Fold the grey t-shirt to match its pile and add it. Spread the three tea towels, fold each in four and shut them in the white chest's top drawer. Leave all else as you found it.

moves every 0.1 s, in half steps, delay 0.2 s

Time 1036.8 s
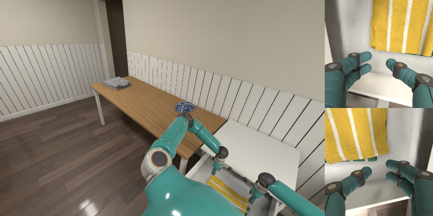C532 R647718354514598515568479570023t500479645i512520646m488520647e661645275 L606718394514598515432520430024t500521645i512480647m488480647e539618404

R500492494 L494494500497500503500
L497496500
hold
hold
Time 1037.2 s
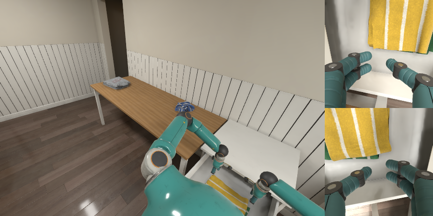C532 R647717353512598513568482571023t500479645i512520646m488520647e662644275 L605717394512598513431518429024t500521645i512480647m488480647e538617404

R501478496500496500500 L494478503500494500500
R503454489497490500500 L489454505499486499500
R507432482496486499500 L483432508497478497500e469450508
R507426479496484499500t500499500i500501500m500501500 L476424509494474497500t500501500i500499500m500499500e463446508
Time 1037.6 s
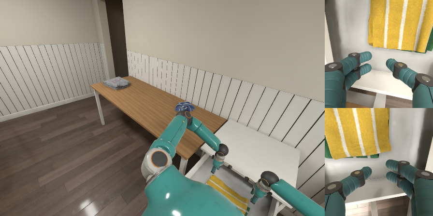C532 R648712352512598513566482573023t500479645i512520646m488520647e663641274 L604712395512598513435518426024t500521645i512480647m488480647e536614405

R512420478497480497500 L474420511494470497500
R515424475496478499500t500496500i500504500m500504500e515446472 L474424514494468497500t500504500i500496500m500497500
R517428475496480499500 L474428517494466497500m500497500
R519432476497480497500t500496500i500504500m500504500 L476432518496466496500t500504500i500496500m500496500
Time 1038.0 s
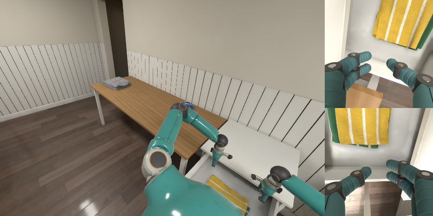C532 R650695347512598512554483582026t500478645i512521647m488521647e666630268 L599695397512598513453517413026t500522645i512479647m488479647e527603407

R520438475497480497500t500496500i500504500m500504500 L476438518496464496500t500504500i500496500m500496500
R523440475496480499500t500496500i500504500m500504500 L476440518494464497500t500504500i500496500m500496500
R523444475496480499500t500495500i500505500m500505500 L477444519494464497500t500505500i500495500m500495500
R523452475499480499500 L477452519496464496500
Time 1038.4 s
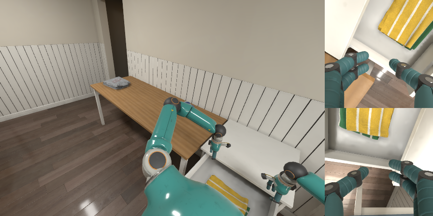C532 R654683342512598512543483589035t500473645i512525647m488525647e668624264 L594683401512598513475515404035t500527645i512475647m488475647e520597407

R522460476499482499500t500496500i500505500m500505500 L478462518496468496500t500504500i500495500m500495500
R519470479497484497500t500496500 L480470517497472497500t500503500
R514480486497486497500i500503500m500503500 L486478514497478497500t500503500i500497500m500496500
R512486489497490500500i500502500 L490486510497484497500m500498500e489488497
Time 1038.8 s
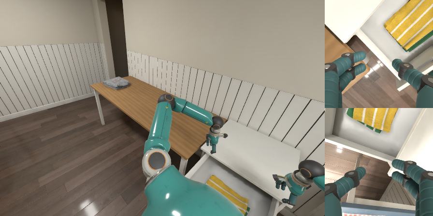C532 R659673337512598513529484594045t500469645i512530647m488530647e668618257 L589673405512598513501513401045t500531645i512470647m488470647e512593407

L494494506
R503498497500500500500
hold
hold
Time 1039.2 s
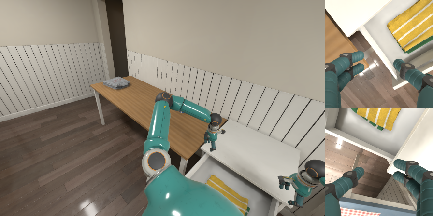C532 R661671335512599512523486596049t500466645i512532647m488532647e669616254 L587670406512598512511511401049t500534645i512468647m488467647e509590407

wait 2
R501502501 L501500501
hold
L501502501
hold
L500500500
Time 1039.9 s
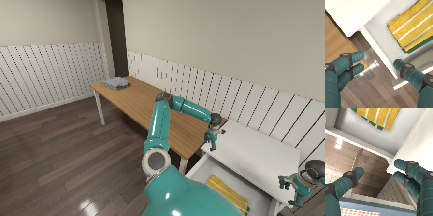C532 R661671335512599512524485596049t500466645i512533647m488532647e669616254 L587670407512598512510511401049t500534645i512468647m488467647e509590407

hold
hold
B500502500
B500505500
B500508500
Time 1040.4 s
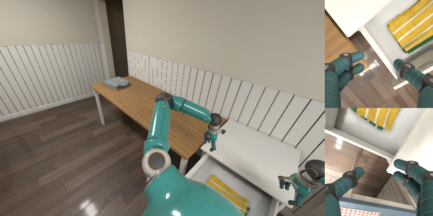C532 R661671335512599512524485596049t500466645i512533647m488532647e669616254 L587670407512598512510511401049t500534645i512468647m488467647e509591407

B500510500
B500512500
B500514500
B500517500
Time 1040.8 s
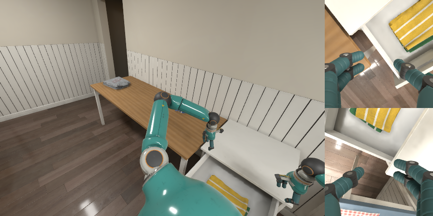C532 R658671338512599512524485596049t500466645i512533647m488532647e665616257 L584670410512598512510511401049t500534645i512468647m488467647e506591410

B500519500
B500521500
B500524500
B500526500
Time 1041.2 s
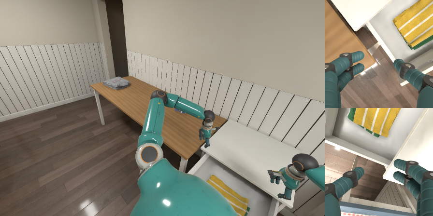C532 R652671344512599512524485596049t500466645i512533647m488532647e660616263 L579670415512598512510511401049t500534645i512468647m488467647e500591415

B500527500
B500529500
B500530499
B500532499
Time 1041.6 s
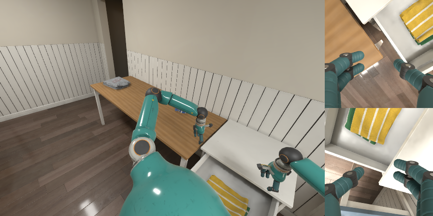C532 R644671352512599512524485596049t500466645i512533647m488532647e651616271 L570670424512598512510511401049t500534645i512468647m488467647e492591424

B499534500
B499535500
B500536500
B500537500
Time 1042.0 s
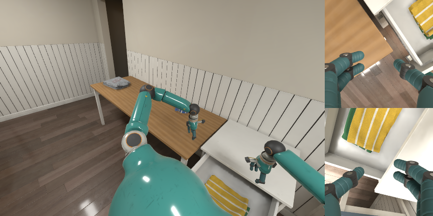C532 R633671362512599512524485596049t500466645i512533647m488532647e641616281 L560670433512598512510511401049t500534645i512468647m488467647e481591434

B500538500
B500539500
B500539500
B500540500
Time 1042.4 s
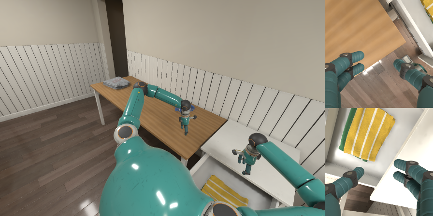C532 R621671374512599512524485596049t500466645i512533647m488532647e629616292 L548670445512598512510511401049t500534645i512468647m488467647e469591445

B500540500
B500541500
B500541500
B500540499
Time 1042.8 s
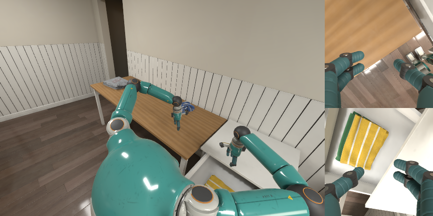C532 R610671384512599512524485596049t500466645i512533647m488532647e619616302 L537670456512598512510511401049t500534645i512468647m488467647e460591454

B500539499
B500539500
B500539500
B499538500
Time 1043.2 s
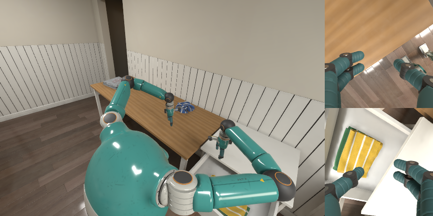C532 R596671398512599512524485596049t500466645i512533647m488532647e604616317 L523670469512598512510511401049t500534645i512468647m488467647e445591469

B499536500
B500536500
B500535500
B500533500
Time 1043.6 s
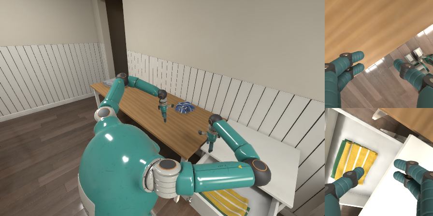C532 R585671409512599512524485596049t500466645i512533647m488532647e592616328 L511670480512598512510511401049t500534645i512468647m488467647e433591481

B500532500
B500530500
B500528500
B500526500
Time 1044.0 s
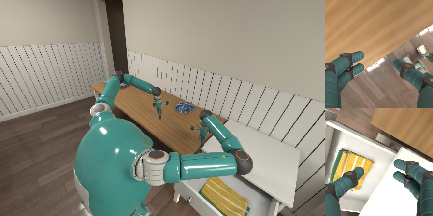C532 R576671418512599512524485596049t500466645i512533647m488532647e584616335 L502670489512598512510511401049t500534645i512468647m488467647e425591488

B500525499
B500523500
B500521500
B500518500
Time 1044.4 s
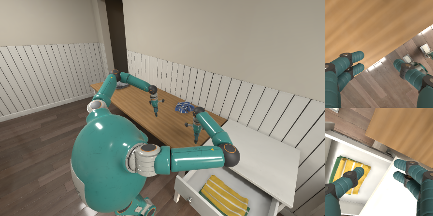C532 R567671426512599512524485596049t500466645i512533647m488532647e574616345 L494671498512598512510511401049t500534645i512468647m488467647e415591498

B500516500
B500514500
B500512500
B500509500
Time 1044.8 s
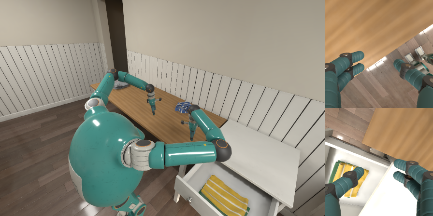C532 R562671431512599512524485596049t500466645i512533647m488532647e569616350 L488670503512598512510511401049t500534645i512468647m488467647e410591503

B500506500
B500504500
hold
B502503500
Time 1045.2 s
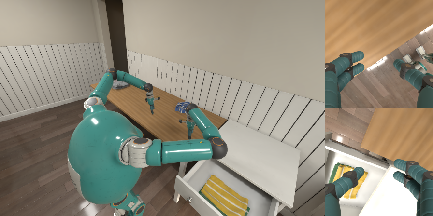C532 R559671433512599512524485596049t500466645i512533647m488532647e567616352 L486670505512598512510511401049t500534645i512468647m488467647e408591505

B507507500
B513512499
R500502506 B518517499
B523522500
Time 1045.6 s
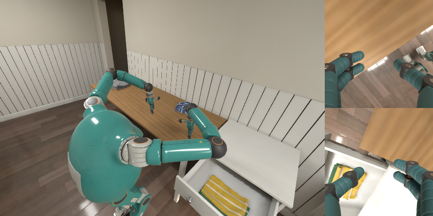C532 R559670435512598512524485596049t500466645i512533647m488532647e567616354 L486670507512598513510512401049t500534645i512468647m488467647e408590507

B527526500
B530529500
B532532499
B535534499
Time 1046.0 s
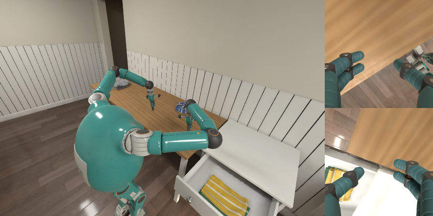C532 R560671450512599512524485596049t500466645i512533647m488532647e567616367 L487670522512598513510511401049t500534645i512468647m488467647e408591520

B537536499
B538537500
B538537500
B537536499
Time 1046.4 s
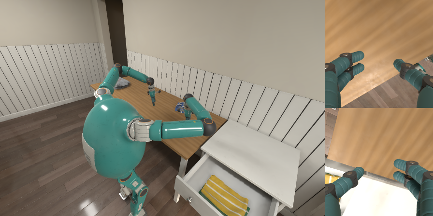C532 R560671475512599512525485596049t500466645i512533647m488532647e567616393 L487670546512598512510511401049t500534645i512468647m488467647e408591547

B536535499
B534533499
B532530500
B528527500
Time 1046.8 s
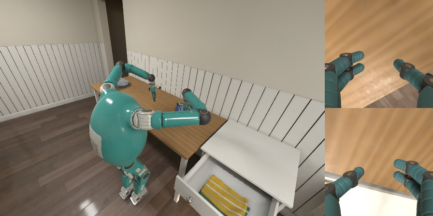C532 R560671494512599512525485596049t500466645i512533647m488532647e567616410 L487671566512598512509511401049t500534645i512468647m488467647e409591564

B524523500
B520519499
B515515499
B510510500
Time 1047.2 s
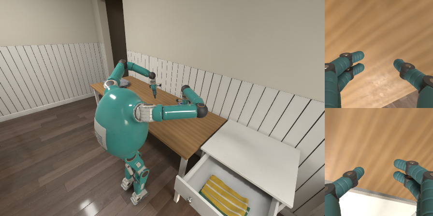C532 R560671512512599512525485596049t500466645i512533647m488532647e567616430 L488671584512598512509511401049t500534645i512468647m488467647e409591584

hold
hold
hold
hold
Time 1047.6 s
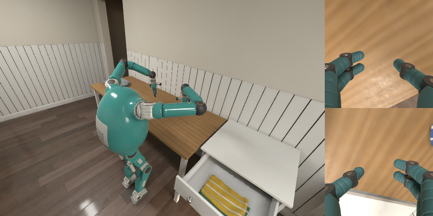C532 R560671516512599512525486596049t500466645i512533647m488532647e567616434 L488671588512598512509511401049t500534645i512468647m488467647e409591588

hold
hold
E500488
E500461
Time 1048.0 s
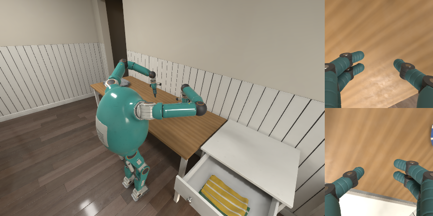C532 R560671515512599512525485596049t500466645i512533647m488532647e567616434 L488671587512598512509511401049t500534645i512468647m488467647e409591588

E500428
E500404
E500397
E500412
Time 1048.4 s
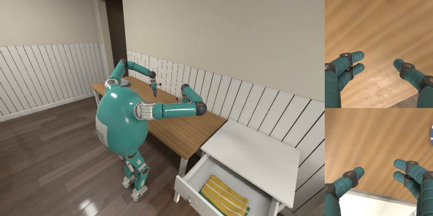C532 R560671515512599512525485596049t500466645i512533647m488532647e567616434 L488670587512598512509511401049t500534645i512468647m488467647e409591588

E500443
hold
hold
hold
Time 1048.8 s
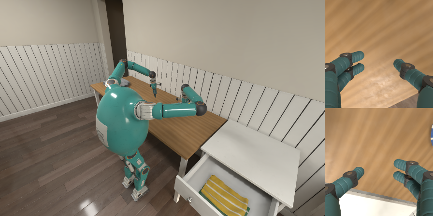C532 R560671515512599512525485596049t500466645i512533647m488532647e567616434 L488670587512598512509511401049t500534645i512468647m488467647e409591588

hold
hold
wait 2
B501504506
B503512516
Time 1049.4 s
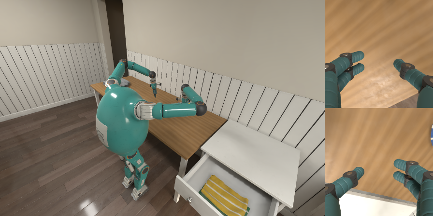C532 R560671515512599512525485596049t500466645i512533647m488532647e567616434 L488670587512598512509511401049t500534645i512468647m488467647e409591588

B506520527
B508527535
B509531541
B510531542
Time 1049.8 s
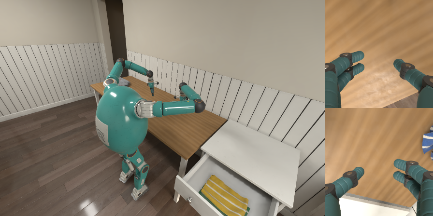C532 R553671530511599513518485597049t500466645i512533647m488532647e565616450 L475670597511598513516511402049t500534645i512468647m488467647e397590592

B509529539
B507524533
B505518524
B503510513
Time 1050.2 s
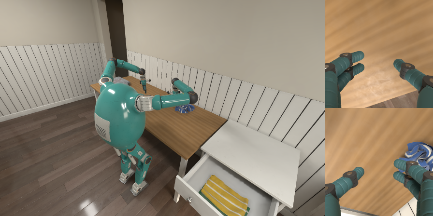C532 R539671553510599514507485599049t500466645i512533647m488532647e561616471 L455671611510598514527511404049t500534645i512468647m488467647e380590597

hold
hold
hold
hold
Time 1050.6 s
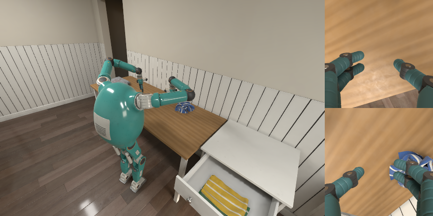C532 R535671559509599514504485599049t500466645i512533647m488532647e558616481 L448670614510598515530511405049t500534645i512468647m488467647e371591598

hold
hold
hold
hold
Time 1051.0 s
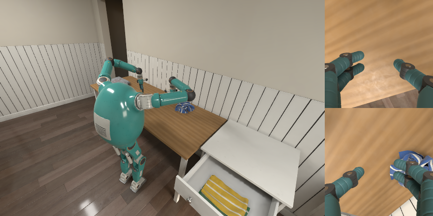C532 R535671559509599514504485599049t500466645i512533647m488532647e559616481 L448671614509598515530511405049t500534645i512468647m488467647e372591598

R513502501500492500500
R527508502499484498500
R542514502499478498500
R550520501499472498500
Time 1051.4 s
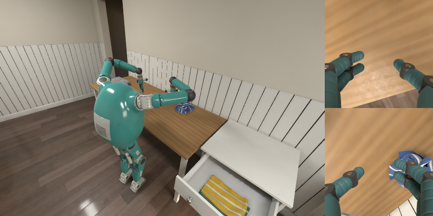C532 R537671559509599515500485599049t500466645i512533647m488532647e559616480 L448670614510598515530511405049t500534645i512468647m488467647e372591598

R554522503501468497500
R556524507500466496500
R556526509500466496500
R554528511498464497500
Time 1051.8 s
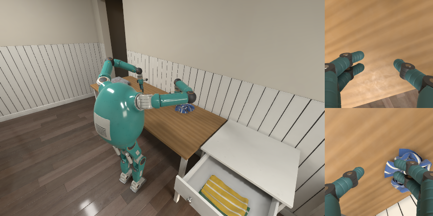C532 R549676560507598516476486596049t500466645i512533647m488532647e560619477 L449670614509598515530511405049t500534645i512468647m488467647e372591598

R551530513498464497500
R547530518501464497500
R540530522499464498500
R535530525498464497500
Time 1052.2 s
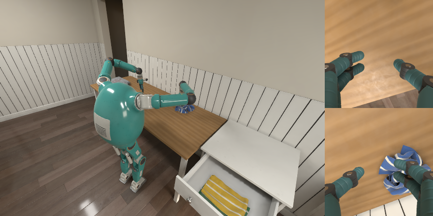C532 R559682563505598517454488588049t500466645i512533647m488532647e560621477 L449670614509598515530511405049t500534645i512468647m488467647e372591598

R533530526496466498500
R534532528496466498500
R533534529496464498500
R531536530496464498500
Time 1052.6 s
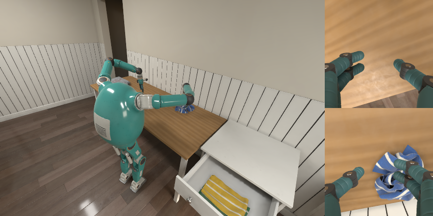C532 R568689569502599515430490571049t500466645i512533647m488532647e557627485 L448670614509598515530511405049t500534645i512468647m488467647e372591598

R531536530494464499500
R531536530494466499500
R527534528496470498500
R524530523496472498500
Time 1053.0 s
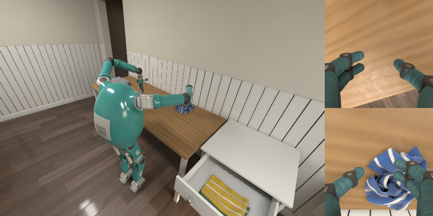C532 R574697575498599511414493550049t500466645i512533647m488532647e552632497 L449670614509598515530511405049t500534645i512468647m488467647e372590598

R519524519498478497500
R513516513499484498500
R508508505499492498500
hold
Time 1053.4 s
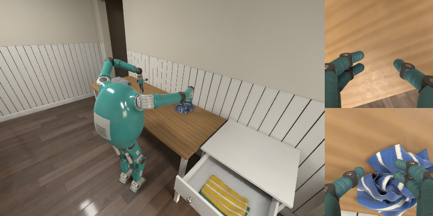C532 R578703579498600509406495535049t500466645i512533647m488532647e544634508 L449670614509598515530511405049t500534645i512468647m488467647e372590598

hold
hold
R500502500
R501504502
R504508502500502500500
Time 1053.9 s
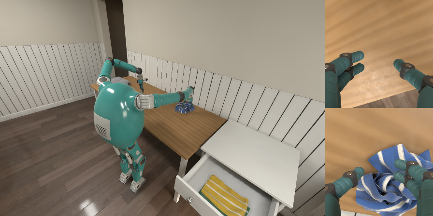C532 R579703579498600509406495534049t500466645i512533647m488532647e544634509 L449670614509598515530511405049t500534645i512468647m488467647e372591598

R505514504500504500500
R506520506498508501500
R506520506498508501500
R502516503500506500500e448504549
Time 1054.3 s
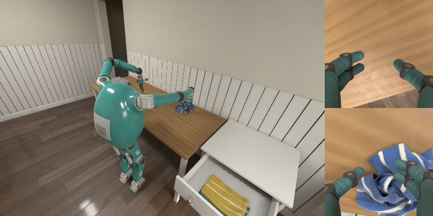C532 R580706580498600509407495536049t500466645i512533647m488532647e539636514 L449670614509598515530511405049t500534645i512468647m488467647e372591598

R502512499499504498500e456502540
hold
hold
hold
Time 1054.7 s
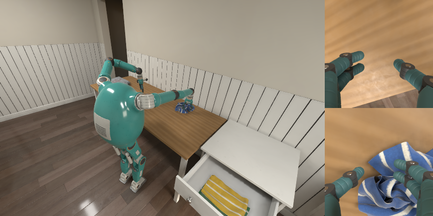C532 R580709580498600508408495540049t500466645i512533647m488532647e532636521 L448670614510598515530511405049t500534645i512468647m488467647e372590598

hold
hold
hold
R500504500
R500506500
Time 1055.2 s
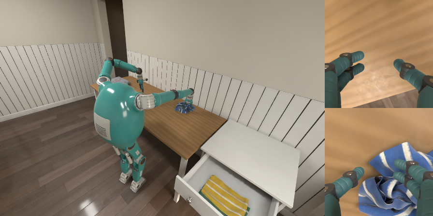C532 R580709580499600508408496540049t500466645i512533647m488532647e531636521 L448670614510598515530511405049t500534645i512468647m488467647e372591598

R500506500
R500506500
R499506498
R497506499
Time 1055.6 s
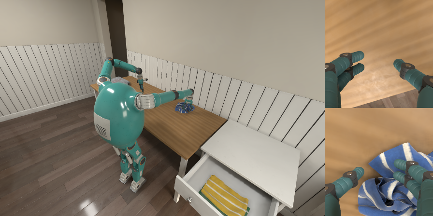C532 R580710580499600508409496540049t500466645i512533647m488532647e532637520 L449670614509598515530511405049t500534645i512468647m488467647e372591598

hold
hold
hold
R507506503508504497500e554502447
R507512503514508496500
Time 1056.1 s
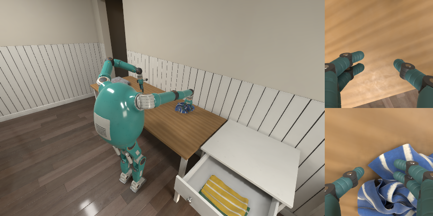C532 R580711580499600507409496540049t500466645i512533647m488532647e532638520 L449670614509598515530511405049t500534645i512468647m488467647e372591598

R503518493514508496500
R499518498512506497500
R500520500510504496500
R498516501
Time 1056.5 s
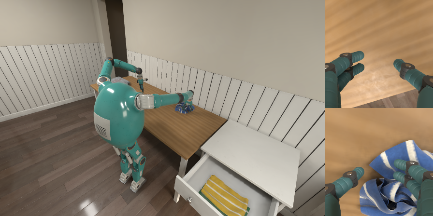C532 R581713580502599516410495544049t500466645i512533647m488532647e545639506 L449670614509598515530511405049t500534645i512468647m488467647e372590598

hold
R500500500501500502500
hold
hold
